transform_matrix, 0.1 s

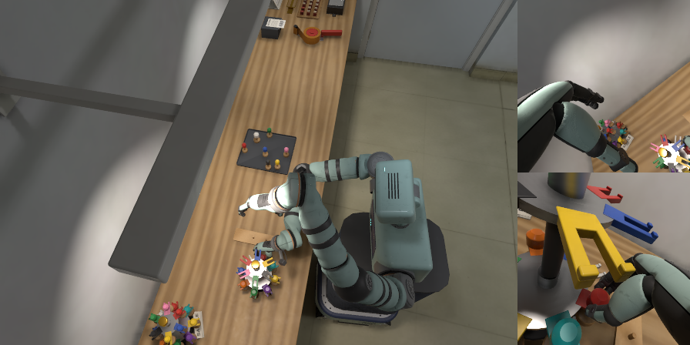R 513 92 105, 9 30 -95, 96 -27 0, 20, tips 13 22 105, 18 55 106, 3 56 106. L 487 113 641, 0 0 -100, -100 0 0, 81, tips 13 10 103, 18 -89 104, 3 -90 105. Base. Camera 405 470 1498, 11 -49 -87, -99 -11 -6
right matrix: 0.259 0.962 0.088 0.513 0.913 -0.274 0.303 0.092 0.316 0.002 -0.949 0.105; gripper: 0.020; thumb: 0.013 0.022 0.105; index: 0.018 0.055 0.106; middle: 0.003 0.056 0.106
left matrix: 0.000 -1.000 0.000 0.487 -1.000 0.000 0.000 0.113 0.000 0.000 -1.000 0.641; gripper: 0.081; thumb: 0.013 0.010 0.103; index: 0.018 -0.089 0.104; middle: 0.003 -0.090 0.105
base: 0.000 0.000 0.000

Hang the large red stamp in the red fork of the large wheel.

right matrix: 0.261 0.961 0.089 0.513 0.912 -0.276 0.303 0.092 0.316 0.002 -0.949 0.105; gripper: 0.022; thumb: 0.013 0.021 0.105; index: 0.018 0.056 0.106; middle: 0.003 0.057 0.106
left matrix: 0.000 -1.000 0.001 0.486 -1.000 0.000 -0.001 0.113 0.001 -0.001 -1.000 0.641
